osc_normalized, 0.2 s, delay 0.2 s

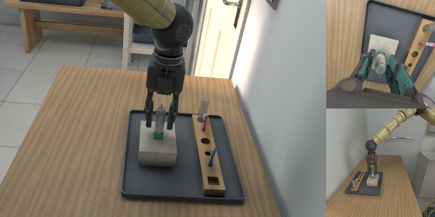R 825 145 111, -1 0 -100, 99 11 -1, 38. Base. Camera 885 -495 582, -7 82 -57, 98 15 10

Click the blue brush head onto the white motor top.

[0.059, -0.013, 0.192, 0.001, -0.002, 0.421, 0.33, 0.000, 0.000, 0.000]
